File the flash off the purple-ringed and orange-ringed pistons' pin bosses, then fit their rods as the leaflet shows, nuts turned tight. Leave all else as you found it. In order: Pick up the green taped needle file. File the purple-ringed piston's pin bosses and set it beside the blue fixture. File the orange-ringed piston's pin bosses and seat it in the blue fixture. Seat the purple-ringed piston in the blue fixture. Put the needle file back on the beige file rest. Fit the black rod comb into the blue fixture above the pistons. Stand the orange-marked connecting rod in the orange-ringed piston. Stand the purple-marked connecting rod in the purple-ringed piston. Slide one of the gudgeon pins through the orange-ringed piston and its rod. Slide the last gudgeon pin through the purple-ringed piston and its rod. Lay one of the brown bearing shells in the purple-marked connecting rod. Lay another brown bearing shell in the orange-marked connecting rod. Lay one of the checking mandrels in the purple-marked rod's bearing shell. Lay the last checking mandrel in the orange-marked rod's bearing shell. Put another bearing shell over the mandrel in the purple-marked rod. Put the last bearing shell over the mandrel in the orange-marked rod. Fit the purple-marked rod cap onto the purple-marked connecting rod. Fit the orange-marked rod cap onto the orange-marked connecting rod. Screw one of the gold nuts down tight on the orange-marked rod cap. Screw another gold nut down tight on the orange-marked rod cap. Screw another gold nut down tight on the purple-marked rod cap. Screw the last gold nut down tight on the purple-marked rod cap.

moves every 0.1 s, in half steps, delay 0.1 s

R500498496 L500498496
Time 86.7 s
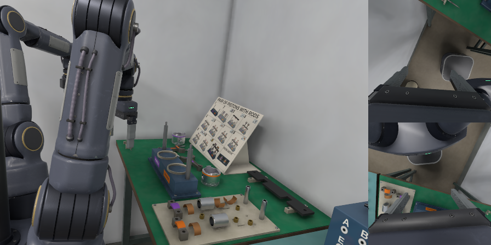C514 R457570448500600500431500572110e466488373 L387568530500600500569500428110e368492456

R500494496 L500494496
R500482498e500484500 L500482498e500484500
R500468498e500466500 L500466498e500466500
R500456496e500458500 L500454498e500458500
R501450496e502458498 L501446496e500458498
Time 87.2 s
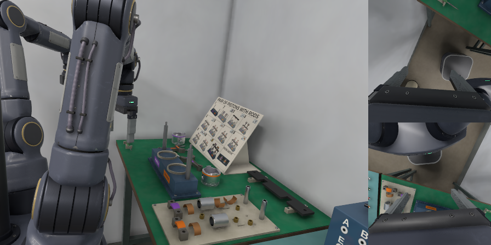C514 R457564448500600500431500572110e466485373 L387563530500600500569500428110e368489456

R502450498e500458498 L501448496e500458498
R500452498e500458498 L500452496e500458498
R500458496e500458500 L500458496e500458500
R500460496e500458500 L500460498e500460500
R500460498e500460500 L500460498e500460500
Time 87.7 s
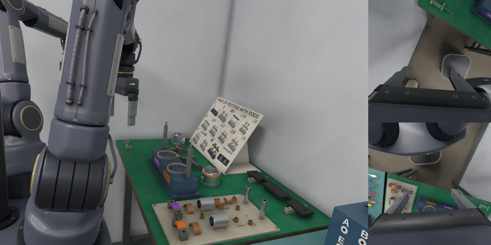C514 R457552448500600500431500572110e466473373 L387550530500600500569500428110e368477455

R500458498e500460500 L500456496e500460500
R500466496e500460502 L500464496e500460500
R500478496e500464502 L500476496e500464502
hold
hold
